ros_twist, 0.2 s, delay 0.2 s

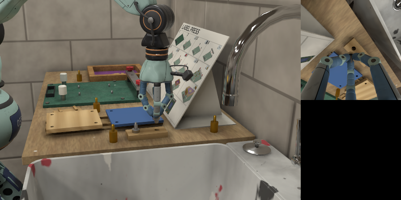R 473 -293 65, -1 0 -100, -94 -35 1, 7, tips 0 -11 146, 11 6 147, -10 5 147. Base. Camera 266 -1184 391, 20 93 -30, 98 -21 1

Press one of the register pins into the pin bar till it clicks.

twist: {linear: {x: 0.010, y: 0.266, z: 0.053}, angular: {x: -0.01, y: -0.01, z: 0.10}}
gripper: {position: 0.000}
thumb: {thumb_x: 0.000, thumb_y: 0.000, thumb_z: 0.000}
index: {index_x: 0.000, index_y: 0.000, index_z: 0.000}
middle: {middle_x: 0.000, middle_y: 0.000, middle_z: 0.000}
cmd_vel: {linear: {x: 0.000, y: 0.000}, angular: {z: 0.00}}
